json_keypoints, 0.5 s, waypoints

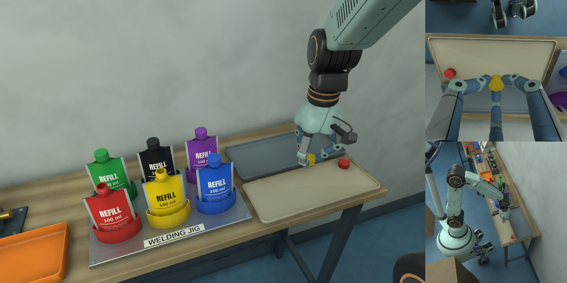R 281 -193 95, 0 0 -100, 76 65 0, 21, tips 0 -18 146, 16 10 146, -15 9 146. Camera 33 278 523, 63 -48 -61, -63 -78 -4
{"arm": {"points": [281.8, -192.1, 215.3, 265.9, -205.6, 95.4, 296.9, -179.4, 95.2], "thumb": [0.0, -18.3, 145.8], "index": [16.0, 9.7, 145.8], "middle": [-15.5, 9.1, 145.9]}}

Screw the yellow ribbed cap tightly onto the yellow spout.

{"arm": {"points": [325.0, -89.9, 276.3, 324.2, -102.8, 156.3, 324.4, -76.7, 156.3], "thumb": [0.0, 1.9, 134.6], "index": [-8.8, -5.3, 130.0], "middle": [9.4, -5.8, 130.0]}}
